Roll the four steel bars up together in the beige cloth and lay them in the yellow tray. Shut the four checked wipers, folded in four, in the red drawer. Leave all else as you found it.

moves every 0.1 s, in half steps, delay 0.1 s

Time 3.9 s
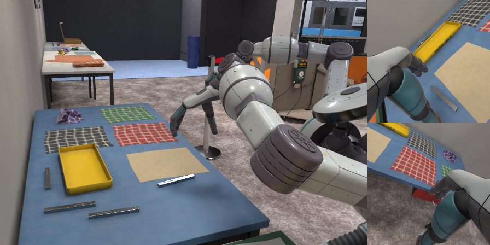C520 R555605657501600500400501491119t521486652i530630654m506630655e689551631 L512605507500600499600500509119t522514652i530370654m506370654e555579400

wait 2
R500502500
L500502500
Re500490504 Le501494497
hold
Re501484506 Le503490496
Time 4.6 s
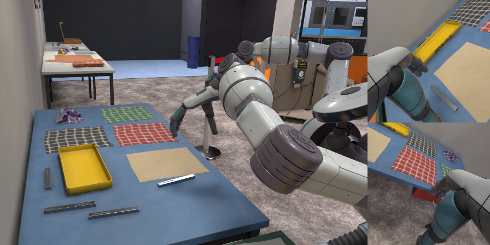C520 R555605657501600500400501491119t521486652i530630654m506630655e689549631 L512605507500600499600500509119t522514652i530370654m506370654e556578399

Re501484506 Le501492497
R498500501e501482506 Le503486496
Re501482506 Le503488496
Re502480508 Le503486496
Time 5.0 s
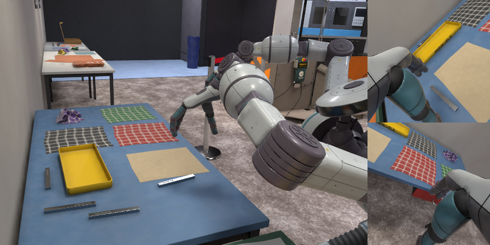C520 R555605657501600500400501491119t521486652i530630654m506630655e689546632 L512605507500600499600500509119t522514652i530370654m506370654e556575399

Re502476510 Le503486496
Re501476511 Le505484496
Re500474509 Le505482496
Re500472509 Le505482496
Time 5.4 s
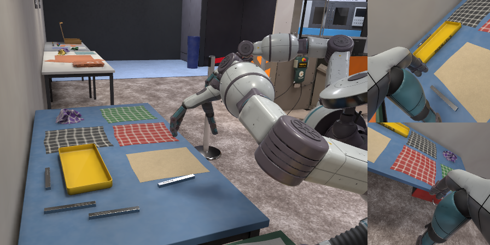C520 R555605657501600500400501491119t521486652i530630654m506630655e689540635 L513605507500600499600500509119t522514652i530370654m506370654e557572398

Re501470511 L498502501e505480497
Re499470512 Le505478497
R500502500e497470512 Le505478496
Re497470512 Le505478496
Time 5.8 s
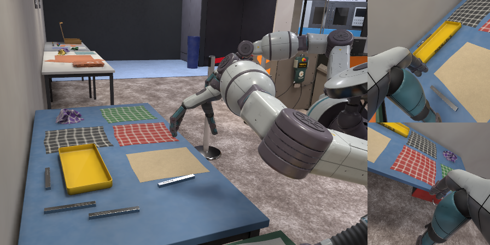C520 R555605657501600500400501491119t521486652i530630654m506630655e689534637 L512605507500600499600500509119t522514652i530370654m506370654e558567398

Re497468512 Le505480496
Re497468512 Le505478497
Re497468512 Le505478497
Re494468512 Le504478498
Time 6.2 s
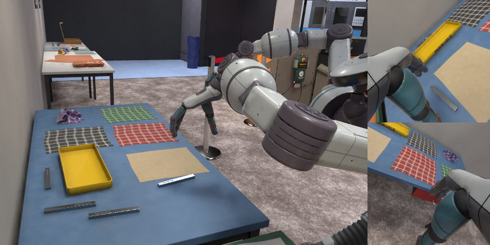C520 R555605657501600500400501491119t521486652i530630654m506630655e689527640 L512605507500600499600500509119t522514652i530370654m506370654e559562397

R498502501e494468512 Le504478498
Re494470512 L500500500e504478498
Re494470512 Le504480498
Re494470512 Le504480498
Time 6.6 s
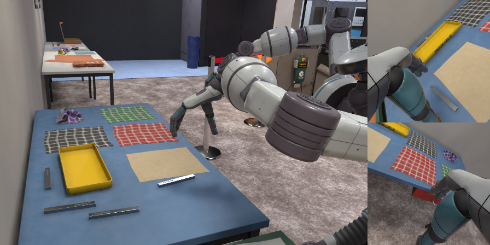C520 R555605657501600500400501491119t521486652i530630654m506630655e687520642 L512605507500600499600500509119t522514652i530370654m506370654e560557397

Re494468510 Le504478498
Re494470510 Le504478498
Re494472510 Le502478499
Re492472511 L500500500e502478499
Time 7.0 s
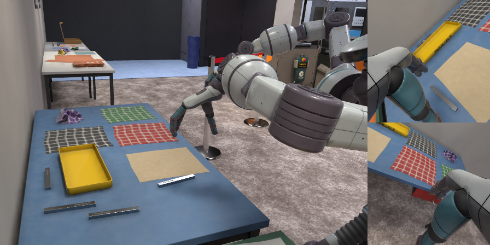C520 R555605657501600500400501490119t521486652i530630654m506630655e686514644 L512605507500600499600500509119t522514652i530370654m506370654e561552397

Re492472511 Le502478499
Re492472511 Le503478501
Re490472511 Le503480501
Re490472511 Le503478501
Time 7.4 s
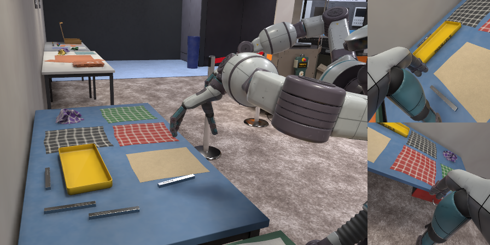C520 R555605657501600500400501490119t521486652i530630654m506630655e684508647 L512605507500600499600500509119t522514652i530370654m506370654e561548397

R500500500e490472511 Le504476500
Re488472512 Le504476500
Re488470512 L501500502e505476502
Re488470512 Le505474502
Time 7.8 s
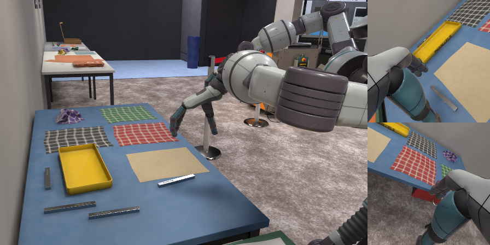C520 R555605656501600500400501490119t521486652i530630654m506630655e682502649 L512605507500600499600500509119t522514652i530370654m506370654e562543397

Re486472513 Le505472502
Re486472513 Le508472503
Re486472513 Le508472503
R498498501e487474515 Le509470505
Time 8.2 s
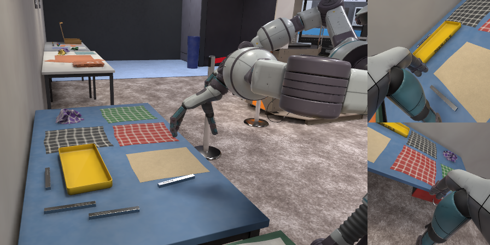C520 R555605657501600500400501490119t521486652i530630654m506630655e679496652 L512606507500600499600500509119t522514652i530370654m506370654e563536398

Re489476514 L500500500e509472505
Re490478511 Le509476505
Re491482509 Le508480503
Re493484508 L500496500e508480503
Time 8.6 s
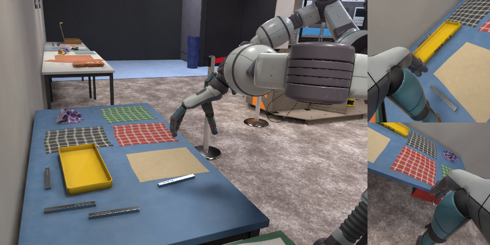C520 R555605657501600500400501490119t521486652i530630654m506630655e677491655 L512606507501600499600500509119t522514652i530370654m506370654e565531399

Re494486507 Le508482503
R500496500e494486507 Le508484503
Re496488506 L500498500
hold
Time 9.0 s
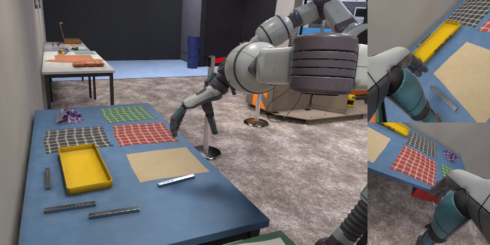C520 R555605657501600500400501490119t521486652i530630654m506630655e676489657 L512605507500600499600500509119t522514652i530370654m506370654e567527400

R499498498e497494504 Le504490500
Re497494504
L498490501
L502500499
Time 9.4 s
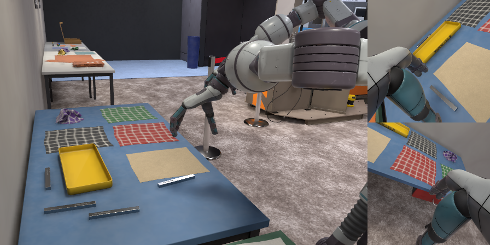C520 R555605657501600500400501490119t521486652i530630654m506630655e675488658 L512605507500600499600500509119t522514652i530370654m506370654e567526401

hold
hold
L500498500
hold
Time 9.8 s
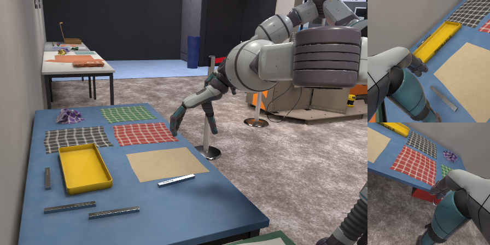C520 R555605656501600500400501490119t521486652i530630654m506630655e675488657 L512605507500600499600500509119t522514652i530370654m506370654e567526401

hold
hold
B501497501
B503494502
B505491504
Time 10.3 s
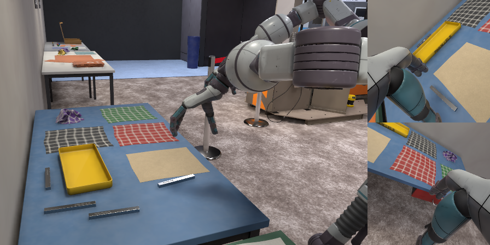C520 R555605657501600500400501490119t521486652i530630654m506630655e674488658 L512605507500600499600500510119t522514652i530370654m506370654e567526402

B507488505
B508484506
B509481507
B511479508
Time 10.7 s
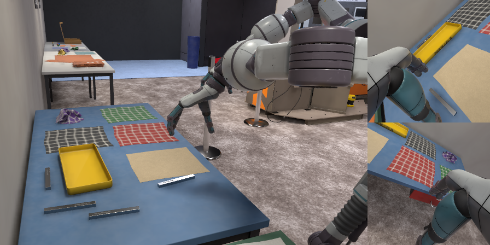C520 R548605660501600500401501489119t521486652i530630654m506630655e667488664 L508605510500600499599500511119t522514652i530370654m506370654e565526406

B513476509
B514473511
B515471512
B516469512
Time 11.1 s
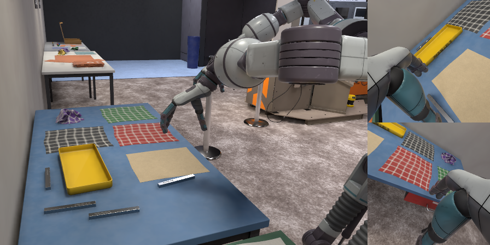C520 R537605666501600500401501486119t521486652i530630654m506630655e655488674 L501605515500600499599500514119t522514652i530370654m506370654e561526413

B517468512
B518466513
B519464514
B519463515
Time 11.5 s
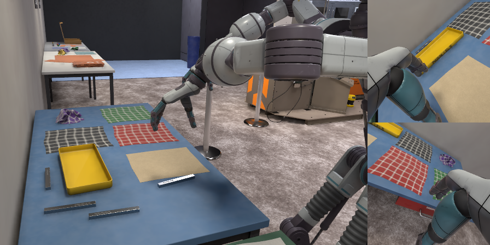C520 R519605675501600500402501481119t521486652i530630654m506630655e639488687 L490605523500600499598500518119t522514652i530370654m506370654e555526422

B520462515
B521461515
B521461516
B520461516
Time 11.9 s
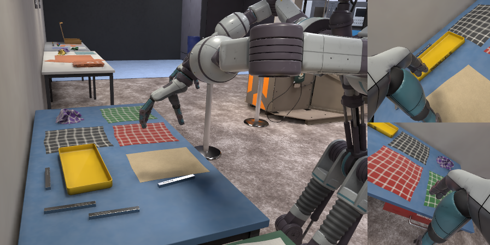C520 R503605682501600500403501477119t521486652i530630654m506630655e619488700 L480605529500600499597500522119t522514652i530370654m506370654e548526431

B520461515
B520461515
B520462515
B520463515
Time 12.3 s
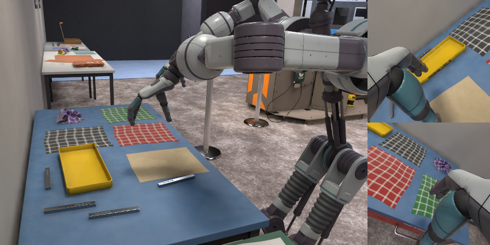C520 R484605689501600500404501473119t521486652i530630654m506630655e599488713 L468605535500600499596500527119t522514652i530370654m506370654e541526441

B519464514
B518466513
B517468513
B516469512
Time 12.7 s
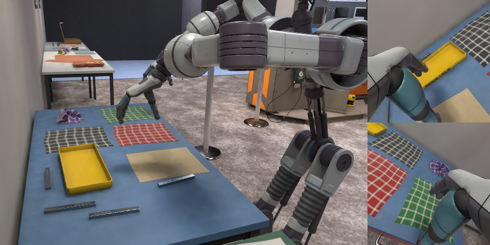C520 R466605695501600500405501469119t521486652i530630654m506630655e581488723 L457605540501600499595500531119t522514652i530370654m506370654e533526449

B515471511
B514474510
B512477509
B511479508
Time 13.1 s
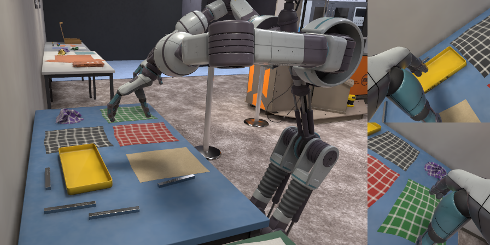C520 R452605699501600500406501466119t521486652i530630654m506630655e567488731 L448605544501600499594500534119t522514652i530370654m506370654e528526455

B509482508
B508485506
B506488505
B504491503
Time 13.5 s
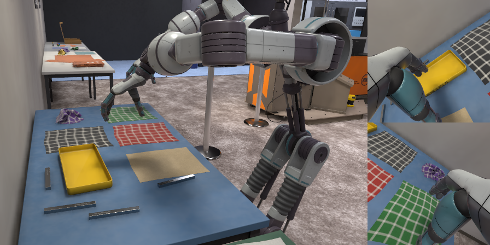C520 R443605701501600500407501464119t521486652i530630654m506630655e558488735 L442605546501600499593500536119t522514652i530370654m506370654e524526459

B503494502
hold
hold
hold
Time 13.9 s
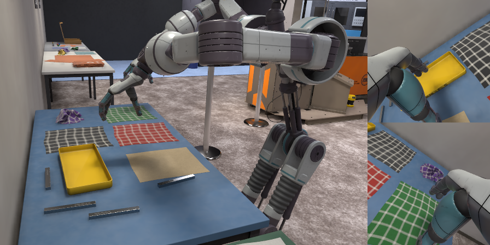C520 R441605702501600500407501463119t521486652i530630654m506630655e556488736 L441605547501600499593500536119t522514652i530370654m506370654e524526459

R502506499e489488490 L502508499e499538494
R500524500501500497500e465470468 L501528502501500497500e500624482
R500546500e449470453 L500552500e500698482
R496554497e451486452 L497560495e504720494
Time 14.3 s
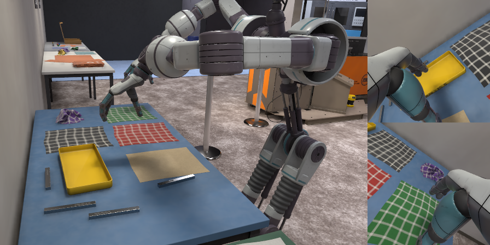C520 R442609702502600501407502463119t521486652i530630654m506630655e550483730 L442609548502600500593498536119t522514652i530370654m506370654e524549457

R496548497e465504463 L496550495e509710509
R500538500e478514473 L499536498e508680521
R504528503e487516477 L502524499497498504500e506662531
R501516502499500503500e495512476 L500508500e504650542
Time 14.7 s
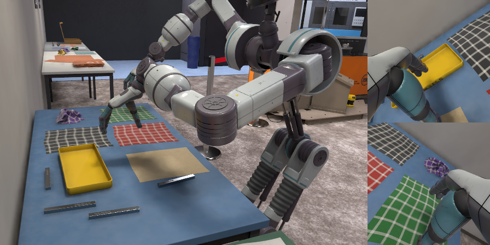C520 R441619702502600501407502463119t521486652i530630654m506630655e544485723 L442620547502600500593498536119t522514652i530370654m506370654e525590460

R497502499e497500479 L499498498e505612544
R496496497498500501500e498494490 L496494497e504552527
Re497496499
R503506501 L501504502498500501500
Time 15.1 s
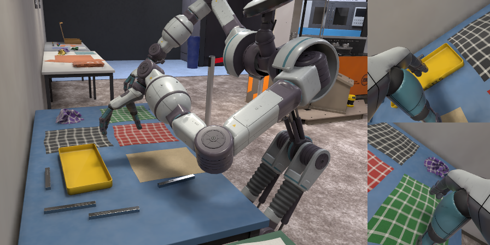C520 R441619702501600501407501463119t521486652i530630654m506630655e544485720 L441620546501600500593499537119t522514652i530370654m506370654e526604466

L501502502
L498502492500504500500t500498501i500502501m500502500
L494502468500516500500t500495501i500506501m500506500
L489504445500528500500t500492501i500508501m500509500
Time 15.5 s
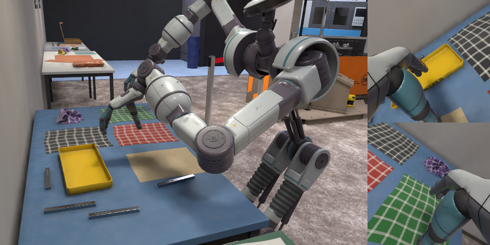C520 R441620702501600500407501463119t521486652i530630654m506630655e544485720 L441620544501600499595500532118t522511653i530374654m506372654e528604463

L489504434501532502500t500490501i500509500m500511500
L489504434501534502500t500489500i500509500m500511500
L490504436503534501500t500489500i500510500m500511500
L488504437503532501500t499489500i500510500m500510500
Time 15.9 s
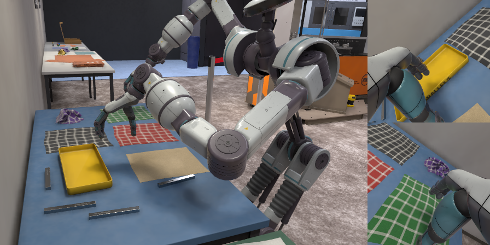C520 R441620702501600500407501463119t521486652i530630654m506630655e544485720 L439621532500600498599500510094t522499653i530384655m506385654e538602451

L487504435502532499500t499490500i500511500m500511500e544484448
L487504435500534500500t500489500i500511500m500511500e539480453
L487502435501534502500t500490500i500511500m500511500
L488506437503532501500t500491500i500511500m500511500
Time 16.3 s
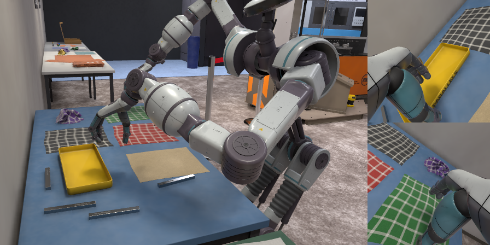C520 R441620702501600500407501463119t521486652i530630654m506630655e544485720 L436622518500600498599500485067t521486653i530398655m506398654e546599441

L488504437503532501500t500491500i500511500m500511500
L487504435502532499500t500491500i500505500m500505500
L487504435502532499500t500497500i500505500m500505500
L488504437500532500500t500497499i500505499
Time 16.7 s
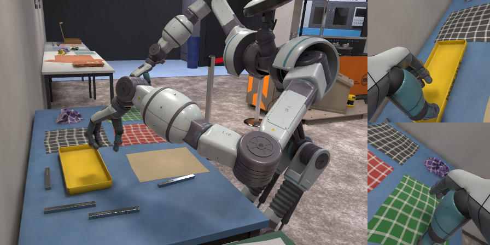C520 R441620702501600500407501463119t521486652i530630654m506630655e544485720 L434622503500600500591500459045t521475653i530410655m506410654e552596436

L488506437500534500500t500501500i500501500m500501500
L488504437500534500500t500498500i501500500m500501500
L488504437503532501500t501493499i500504499m500503499
L488504437502532499500t500499500i499500500m500501500
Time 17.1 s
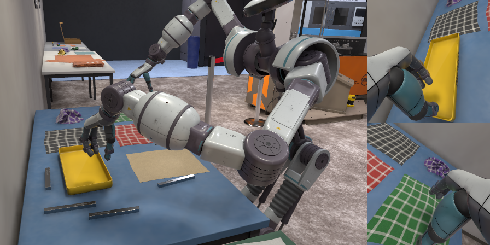C520 R441620702501600500407501463119t521486652i530630654m506630655e544485720 L432623491499600500580500440042t521474653i530412655m506412654e553594434

L485506436500532500500t500499500i500499500m500499500
L482508438500532500500
L476520436499532498500
L469528435497532499500
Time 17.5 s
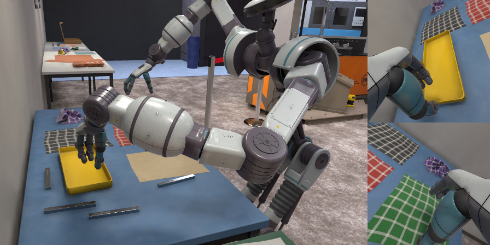C520 R441620702501600500407501463119t521486652i530630654m506630655e543485720 L428625477499600501563501422040t521472653i530412654m506412654e549593436

L465530435498532501500
L465528435498532501500
L466530437497532499500
L469530444497530499500
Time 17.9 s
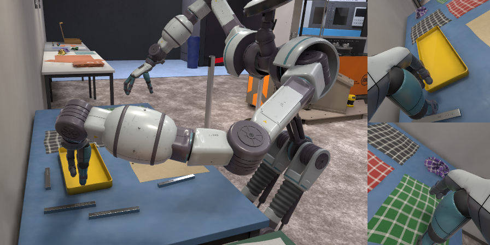C520 R441620702501600500407501463119t521486652i530630654m506630655e543485720 L421631462499600501542502409040t521472653i530412654m506411654e537589444

L481534465497520499500
L490538485497508499500
L497542495
L499538498e500506504
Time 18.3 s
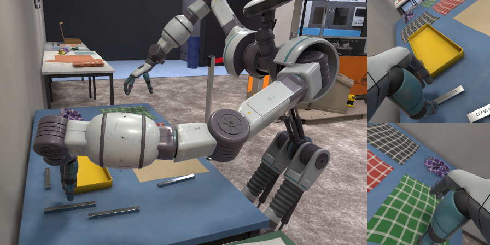C520 R441620702501600500407501463119t521486652i530630654m506630655e543485720 L418639456500600502531502405040t521472653i530412654m506411654e530587451

L500522500
L499506498498500501500
hold
hold
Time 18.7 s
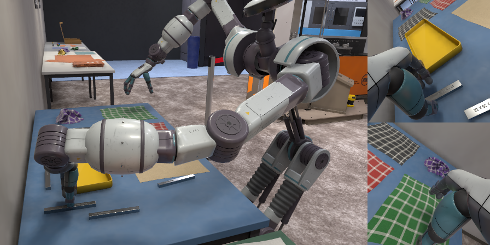C520 R441620702501600500407501463119t521486652i530630654m506630655e543485720 L418643456500600501531501405040t521472653i530412654m506411654e530587451

L502508499503500501500
L503516496505500502500
L502520495507500501500
L500516496507500501500
L501514497
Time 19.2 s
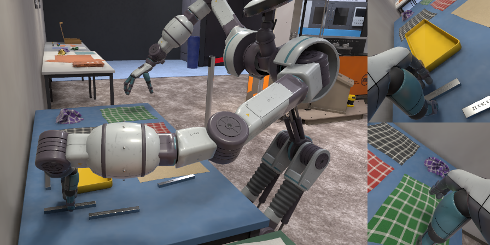C520 R441620702501600500407501463119t521486652i530630654m506630655e543485720 L418646455498600505531506405040t521472653i530412654m506411654e529589452

L500512500
L500510500
L500510500
hold
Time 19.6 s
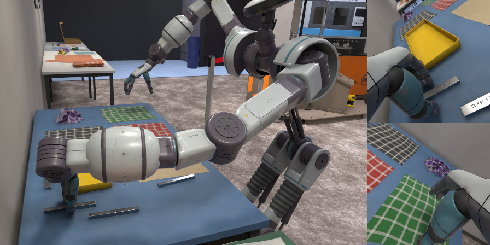C520 R441620702501600500407501463119t521486652i530630654m506630655e543485720 L418648455498600506531506405040t521472653i530412654m506411654e529590453

hold
Lt500501500
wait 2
L500508500t500501501
L500510500
hold
